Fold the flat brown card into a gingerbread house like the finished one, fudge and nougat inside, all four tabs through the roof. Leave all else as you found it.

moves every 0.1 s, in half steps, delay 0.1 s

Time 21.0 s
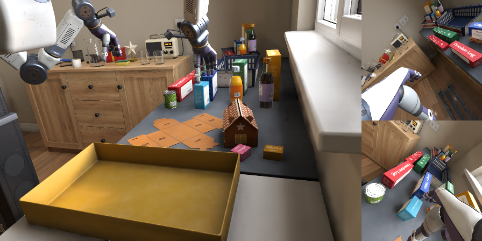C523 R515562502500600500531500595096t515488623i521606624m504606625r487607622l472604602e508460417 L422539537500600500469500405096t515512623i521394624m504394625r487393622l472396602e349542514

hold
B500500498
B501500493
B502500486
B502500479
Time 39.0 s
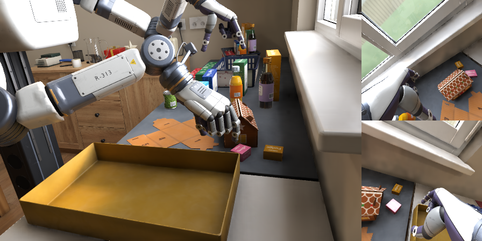C523 R517569390515597519581499442043t515507624i515586626m506544574r490540566l478539560e413539363 L529529454500600500403500524072t515512623i515395624m506456574r490460567l479461559e476520528

R557540559508514496500e545504561
R537562540506514496500e520510553
R517546520504508495500
R503516503
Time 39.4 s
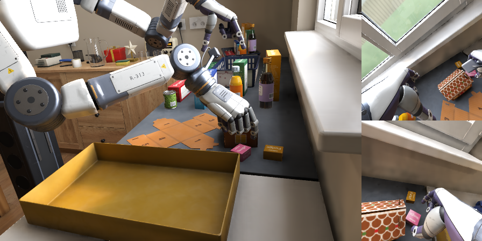C523 R530578403519596522575500434043t515507624i515586626m506544574r490540566l478539560e424540377 L529529454500600500403500523072t515512623i515395624m506456574r490460567l479461559e476520528

hold
hold
hold
hold
hold
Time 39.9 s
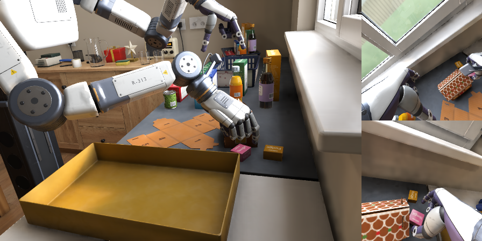C523 R530580403521595523574500433043t515507624i515586626m506544574r490540566l478539560e424541378 L529530454500600500403500523072t515512623i515395624m506456574r490460567l479461559e476520528

hold
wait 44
R499528497500504500500t500505500i500497500
R500554494500506500500t500506500i500495500
R499552496t500506500
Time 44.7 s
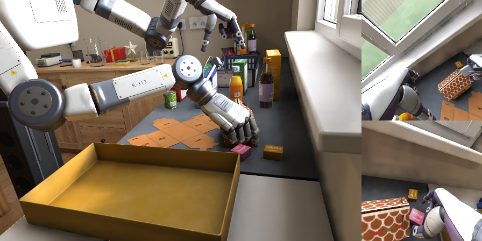C523 R530582403521595523574500432041t515508624i515586626m506544574r490540566l478539560e423541379 L529529454500600500403500523072t515512623i515395624m506456574r490460567l479461559e476520528

R501534498500502500500t500504500i500495500
R501518498t500503500i500495500
Rt500503500i500495500
Rt500503500i499495500
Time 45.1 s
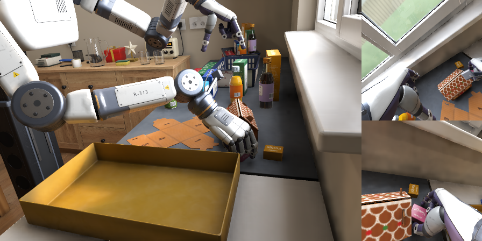C523 R530590402522595522572500431031t515515624i515578626m506544574r490540566l478539560e423542381 L529529454500600500403500523072t515512623i515395624m506456574r490460567l479461559e476520528

Rt500504500i499495500
Rt500504500i500495500
Rt500504500i500494500
Rt500504500i500494500
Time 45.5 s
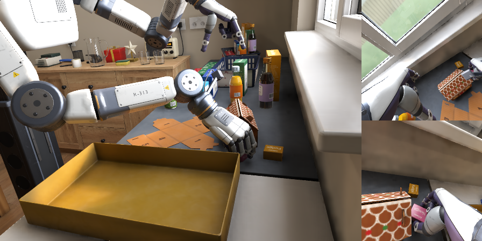C523 R530590402522595522572500431025t515519624i515573626m506544574r490540566l478539560e423542381 L529529454500600500403500523072t515512623i515395624m506456574r490460567l479461559e476520528

Rt500504500i500494500
Rt500499500i500498500
Rt500504499i500495498m500500499r500500499l501500499
Rt501509498i501491497m500500497r500500497l501500497
Ri501492498
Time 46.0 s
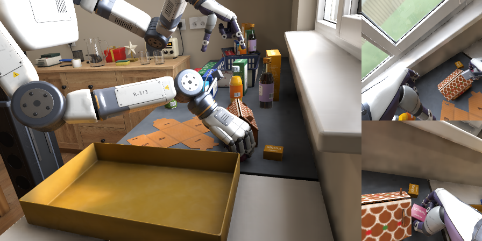C523 R530590402522595522572500431021t515520624i515568626m506544574r490540566l479539559e423542381 L529529454500600500403500523072t515512623i515395624m506456574r490460567l479461559e476520528

Rt501509499m500500497r500500497l501500497
Ri501492499m500500497r500500497
Rm500500497r500500497l501500498
Rm500500497r500500497l500500498
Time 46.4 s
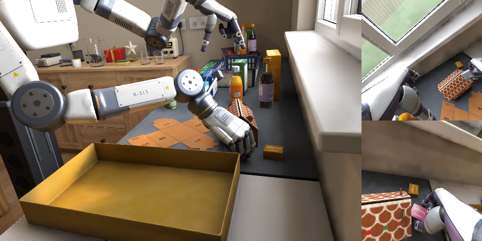C523 R530590402522595522572500431019t515522624i515568625m506544570r490540562l479539556e423542381 L529529454500600500403500523072t515512623i515395624m506456574r490460567l479461559e476520528

hold
Rm500500497r500501497l500500498
hold
Rm500500497r500501498l500501498
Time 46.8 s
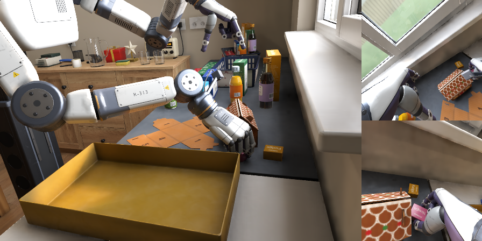C523 R530590402522595522572500431019t515522624i515568626m506544566r490541559l479539553e423542381 L529529454500600500403500523072t515512623i515395624m506456574r490460567l479461559e476520528

hold
R500484500m500501498r499501498l500501499
R500454500
R500426500
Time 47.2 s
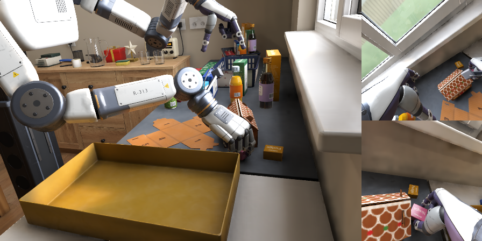C523 R530588402521595522572500431019t515522624i515568626m506544563r490542557l478540551e423542381 L529530454500600500403500523072t515512623i515395624m506456574r490460567l479461559e476520528

R500410500500502500500r500502499l500501499e514484482
R500402500500504500500e520480483
R500400500499506502500e524480491
R493404508499506502500e524482497
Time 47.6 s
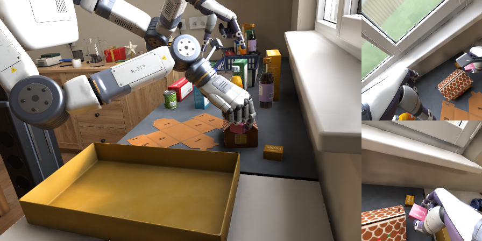C523 R530568402522595522571499429019t515522624i515568626m506545563r490543556l478542550e425539378 L529529454500600500403500523072t515512623i515395624m506456574r490460567l479461559e476520528

R481414525502506501500e518486502
R464440545502506501500e512488496
R447472565500506500500e501500503
R435494576500506500500e489518522
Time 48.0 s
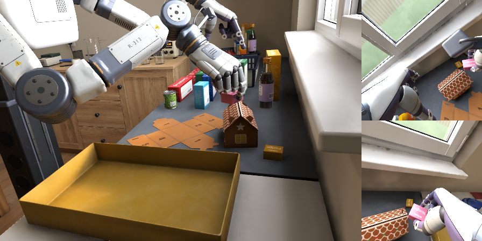C523 R525551409523595521567500426019t515522624i515568626m506545563r490543555l478542550e430536377 L529529454500600500403500523072t515512623i515395624m506456574r490460567l479461559e476520528

R431502581499506502500e486526537
R433502581499506502500e488524542
R433502583500504500500e488522544
R434500579500504500500e489520547
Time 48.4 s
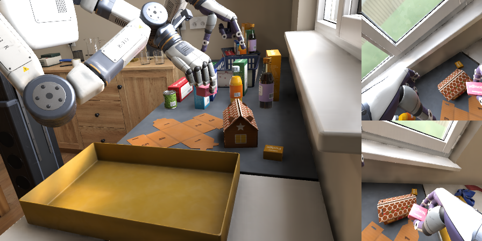C523 R510552427524595520564500423019t515522624i515568626m506545563r490543555l478542550e427541384 L529530454500600500403500523072t515512623i515395624m506456574r490460567l479461559e476520528

R434500579499506502500e489518551
R441516571499506502500e484518547
R455546555500506500500e472522535
R472576533502506501500e465524518
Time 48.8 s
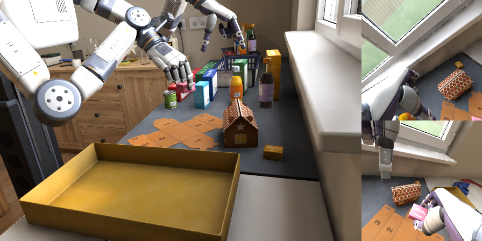C523 R498553441525595518561500420019t515522624i515568626m506545563r490543555l478542550e424545394 L529529454500600500403500523072t515512623i515395624m506456574r490460567l479461559e476520528

R489594513502506501500e463520505
R499598502500506500500e465516499
R500596500500504500500e471514499
R500586500e475512500
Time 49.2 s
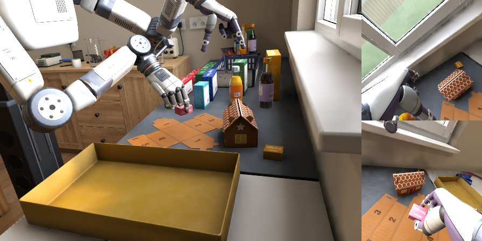C523 R494574446526595517556500417019t515522624i515568626m506545563r490543555l478542550e416549396 L529529454500600500403500524072t515512623i515395624m506456574r490460567l479461559e476520528

R498576499e480508502
R500556500e487504500
R500532500
R500510500500502500500
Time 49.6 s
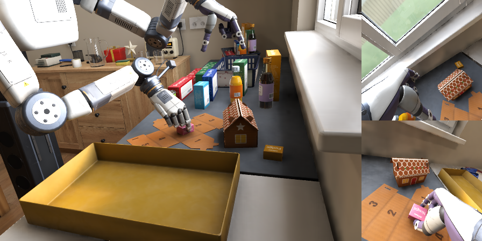C523 R494589446526595517556500417019t515522624i515568626m506545563r490543555l478542550e412551396 L529529454500600500403500523072t515512623i515395624m506456574r490460567l479461559e476520528

R500502500
hold
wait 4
Rt499508498
hold
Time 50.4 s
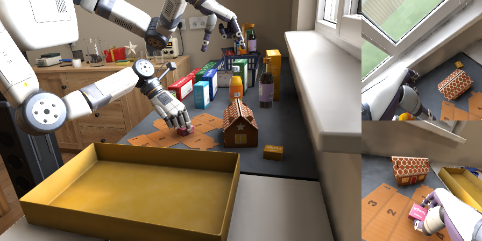C523 R494590446526595517555500417019t515522624i515568626m506545563r490543555l478542550e412551397 L529529454500600500403500523072t515512623i515395624m506456574r490460567l479461559e476520528

hold
hold
hold
hold
hold
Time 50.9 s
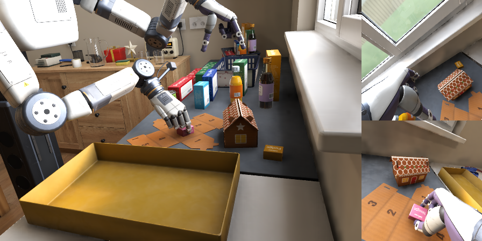C523 R494590446526595517555500417019t514522624i515568626m506545563r490543555l478542550e412551397 L529529454500600500403500523072t515512623i515395624m506456574r490460567l479461559e476520528

Rt501508499
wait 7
Rt501505499i501495499
R500498500t500501500i500499500
Rt500498500i500502500
R500492500t500496500i500504500
R501468498t500491500i500511500m500499502r500499502l500499501
R504446493500498500500t500480500i500522499m500499506r500498504l501498505
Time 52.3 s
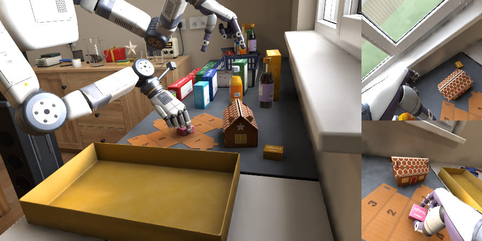C523 R494589446526595517555500417022t514520624i515570626m506545563r490543555l478542550e412551397 L529529454500600500403500523072t515512623i515395624m506456574r490460567l479461559e476520528

R519444468500490500500t501485500r500496505l500499504
R532456441500484500500i500511500m500500506r500499506l501498504e517482440
R545472422500480500500i500503500m500500506r500500504l501499504e517478423
R550488413500478500500r500501503l501500504e509476421
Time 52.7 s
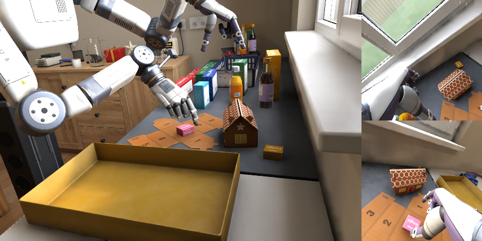C523 R497579441525595518559500420049t515503624i515591625m506544568r490540560l478540555e414549390 L529529454500600500403500523072t515512623i515395624m506456574r490460567l479461559e476520528

R551492409500476500500r500500502
R553492410500476500500m500500501r500500502
R552494412500476500500l500500501
R553492410500476500500
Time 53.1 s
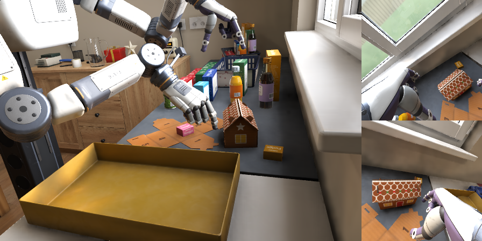C523 R507576422521595522572500431051t515502624i515592625m506544574r490541564l479539559e416543374 L529529454500600500403500523072t515512623i515395624m506456574r490460567l479461559e476520528

R553492410500476500500e510458438
R556494413500478500500e515456448
R569500432501482498500e532462475
R583506458501486498500
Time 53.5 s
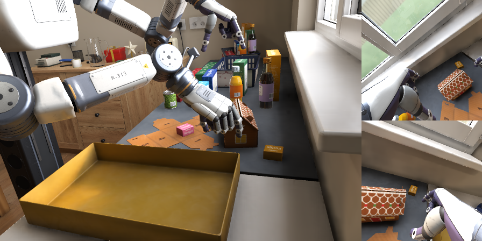C523 R520574401516595526585500447051t515502624i515592625m506544574r490541565l478539560e418534361 L529529454500600500403500523072t515512623i515395624m506456574r490460567l479461559e476520528

R595514487500492500500
R597518513
R597522526
R591522526
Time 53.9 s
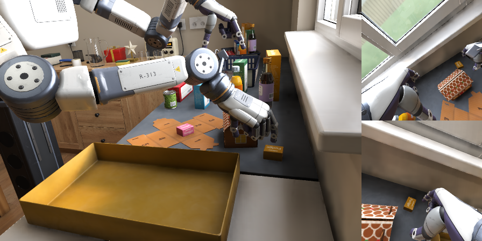C523 R540577396514595528588501453051t515502624i515592625m506544574r490541565l478539560e432528367 L529530454500600500403500523072t515512623i515395624m506456574r490460567l479461559e476520528

R556514516
R518504508
hold
hold
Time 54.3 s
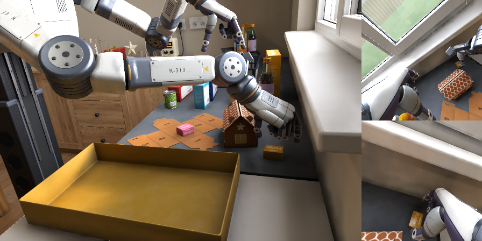C523 R553580399514595527588500453051t515502624i515592625m506544574r490541565l478539560e443523379 L529530454500600500403500523072t515512623i515395624m506456574r490460567l479461559e476520528

hold
hold
R501502503
R501502503
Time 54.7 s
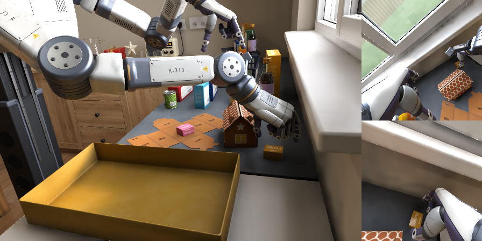C523 R553579399515595527588500453051t515502624i515592625m506544574r490541565l478539560e443523379 L529529454500600500403500523072t515512623i515395624m506456574r490460567l479461559e476520528

hold
hold
hold
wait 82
R490510499500490500500
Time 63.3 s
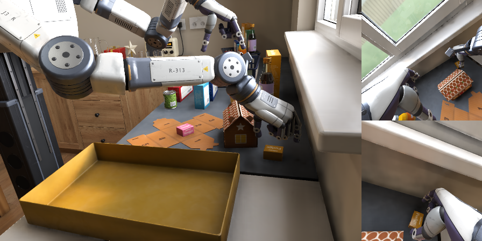C523 R553580400515595527588500452051t515502624i515592625m506544574r490541565l478539560e443523379 L529529454500600500403500523072t515512623i515395624m506456574r490460567l479461559e476520528

R482518498500484500500
R486514498500488500500
hold
R500500500
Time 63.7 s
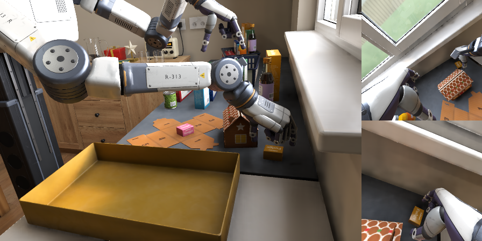C523 R550582399512595528591500459051t515502624i515592625m506544574r490541565l478539560e441525377 L529529454500600500403500523072t515512623i515395624m506456574r490460567l479461559e476520528

R500500500
hold
hold
hold
R501498498
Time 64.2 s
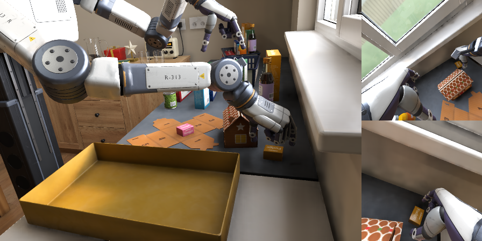C523 R550582399512595528592500460051t515502624i515592625m506544574r490541565l478539560e441525377 L529529454500600500403500523072t515512623i515395624m506456574r490460567l479461559e476520528

hold
hold
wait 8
R498518499t500506500i500494500
R498536499
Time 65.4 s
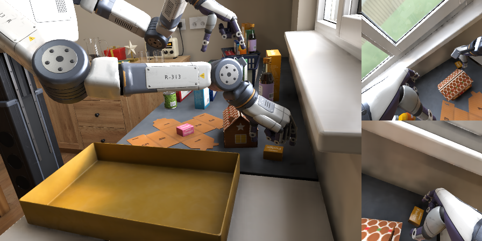C523 R550582399512595528592500460051t515502624i515592625m506544574r490541565l478539560e441525377 L529529454500600500403500523072t515512623i515395624m506456574r490460567l479461559e476520528

R500540500t500506500i500494500
R501532503t500505500i500494500
R500518500t500505500i500495500
Rt500504500i500495500
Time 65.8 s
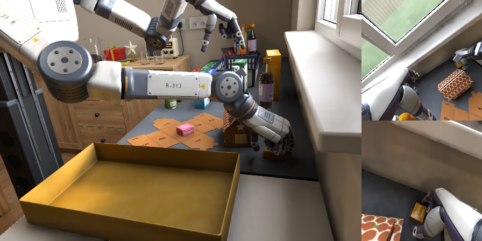C523 R550589399512595528592500460040t515509624i515584625m506544574r490541565l478539560e442526380 L529530454500600500403500523072t515512623i515395624m506456574r490460567l479461559e476520528

Rt500504500i500495500
Rt500504500i500495500
Rt500504500i500495500
Rt500504500i500495500
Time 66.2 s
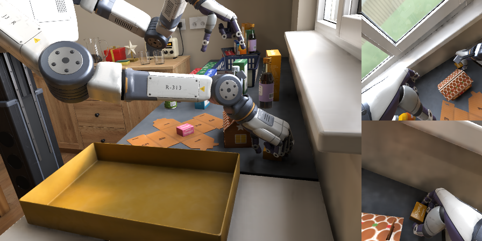C523 R550590399512595528592500460032t515514624i515578625m506544574r490541565l478539560e442526380 L529529454500600500403500523072t515512623i515395624m506456574r490460567l479461559e476520528

Rt500504500i500495500
Rt500501500i500499500
Rt501505499i501495499m500500499r500500499l500500499
Rt501508499i501492499m500500497r500500497l501500497
hold
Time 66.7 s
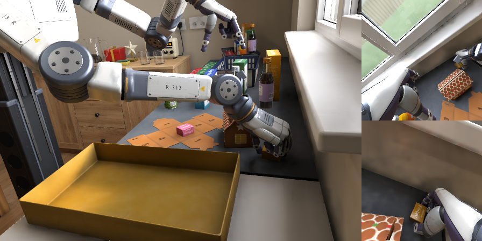C523 R550590399512595528592500460027t515516624i515574625m506544574r490541565l478539559e442526380 L529529454500600500403500523072t515512623i515395624m506456574r490460567l479461559e476520528

Rt500509499i500491499m500500497r500500497l501501497
Rm500500497r500500497
Rm500500497l500500498
Rm500500497r500500497l500500498
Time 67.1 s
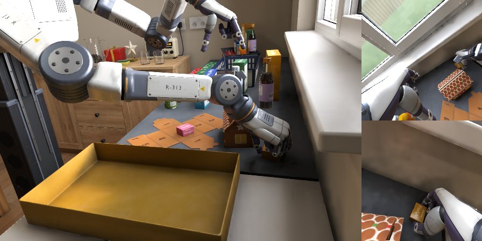C523 R550590399512595528592500460026t515517624i515573625m506544570r490541561l479540556e442526380 L529529454500600500403500523072t515512623i515395624m506456574r490460567l479461559e476520528

hold
Rm500500497r500501497l500501498
hold
Rm500500497l500501498
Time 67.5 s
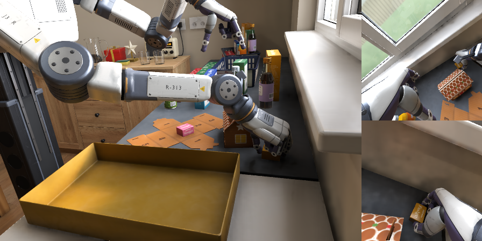C523 R550590399512595528592500460026t515517624i514573625m506544566r490541558l479540553e442526380 L529529454500600500403500523072t515512623i515395624m506456574r490460567l479461559e476520528

Rm500501498r499501499
hold
hold
R500494500
R500466500
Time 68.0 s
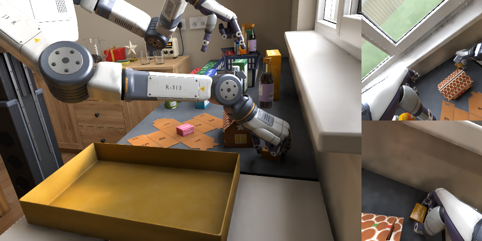C523 R550590399512595528592500460027t515517624i514573625m506545563r490542557l478541551e442526380 L529529454500600500403500523072t515512623i515395624m506456574r490460567l479461559e476520528

R500436500500498500500e497488465
R500412500500492500500
R500400500500486500500
R503394499502482501500
